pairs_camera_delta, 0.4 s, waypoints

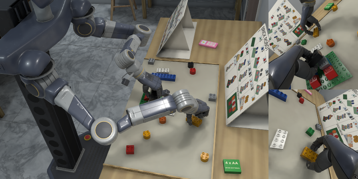R 261 126 1244, 10 74 67, 67 -55 51, 43, tips 15 17 125, 23 76 125, 7 76 126, -10 40 66, -22 39 60. L 90 41 1328, 13 72 68, -95 -11 29, 0, tips 18 -39 121, 22 -57 123, 6 -51 121, -10 -44 55, -22 -42 51. Base. Camera 976, -9 -74 -67

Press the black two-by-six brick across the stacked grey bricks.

R: position x=+1 y=+0 z=+0 rotation rx=+0.0 ry=+0.0 rz=+0.1 grip=+1 thumb thumb_x=+0 thumb_y=+0 thumb_z=+0 index index_x=+0 index_y=+0 index_z=+0 middle middle_x=+0 middle_y=+0 middle_z=+0 ring ring_x=+0 ring_y=+0 ring_z=+0 little little_x=+1 little_y=+0 little_z=+0 | L: position x=-3 y=+13 z=+13 rotation rx=-1.5 ry=-1.5 rz=+1.3 thumb thumb_x=+0 thumb_y=-21 thumb_z=-9 index index_x=-1 index_y=+11 index_z=-4 middle middle_x=+0 middle_y=+3 middle_z=-2 ring ring_x=+0 ring_y=+1 ring_z=+0 little little_x=+0 little_y=+0 little_z=+0 | base forward=+0 left=+0 turn_left=+0.0
